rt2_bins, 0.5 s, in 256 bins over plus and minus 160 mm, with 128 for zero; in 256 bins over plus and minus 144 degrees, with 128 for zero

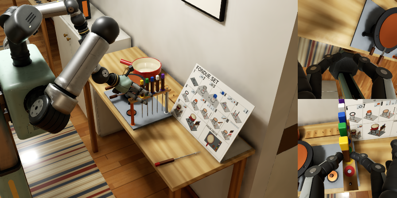R 545 -4 214, 81 -2 -58, -3 -100 -2, 12, tips 0 -17 145, 23 88 140, 0 13 147, -23 87 140. L 489 425 201, 24 -24 -94, 25 -92 30, 21, tips 0 20 145, 23 -103 129, 0 -19 147, -23 -102 129. Base. Camera -68 -1207 1135, 39 71 -59, 87 -49 -1

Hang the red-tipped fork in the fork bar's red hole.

0 116 127 137 128 128 128 213 128 126 128 128 139 120 128 132 128 128 138 121 128 128 128 128 128 128 212 128 128 128 128 128 128 128 128 128 128 128 128 128 128 128
